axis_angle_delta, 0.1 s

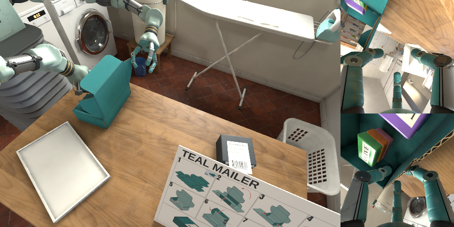R 458 74 871, 24 44 -86, -96 -1 -27, 29, tips 0 -22 147, 19 11 147, -21 12 146. L 664 180 975, 19 -89 -42, 44 46 -77, 64, tips 0 40 147, 35 -20 146, -35 -20 147. Base. Camera 962 -356 1466, -17 56 -81, 93 35 5

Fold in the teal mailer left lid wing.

right position: 0.0 0.0 0.0; gripper: 1.9; thumb: 0.0 0.6 0.0; index: -0.5 -0.3 0.0; middle: 0.4 -0.2 0.0
left position: 0.0 0.0 0.0; gripper: 6.4; thumb: 0.0 0.1 0.0; index: 0.0 0.0 0.0; middle: 0.0 0.0 0.0
base: 0.0 0.0 0.0
